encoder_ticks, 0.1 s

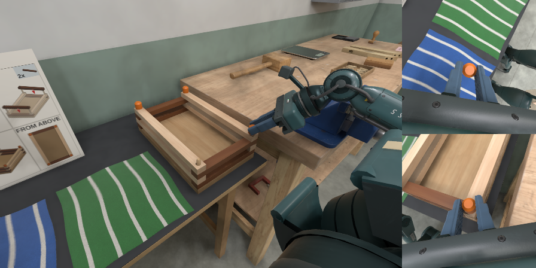R joints 112 122 -103 123 -72 60 -34, 341 -436 113, 63 38 -67, 51 -86 0, 21. L joints 101 60 -83 120 110 -72 -13, 401 135 174, 13 -49 -86, -96 -27 1, 21. Torso joints 283. Base. Head -39 38. Camera 97 -55 423, 61 -50 -61, -63 -78 0
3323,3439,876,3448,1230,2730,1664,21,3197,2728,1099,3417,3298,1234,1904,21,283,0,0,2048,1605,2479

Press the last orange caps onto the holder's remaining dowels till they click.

3323,3440,881,3448,1232,2732,1665,12,3196,2729,1099,3418,3298,1235,1904,11,283,0,0,2048,1605,2479
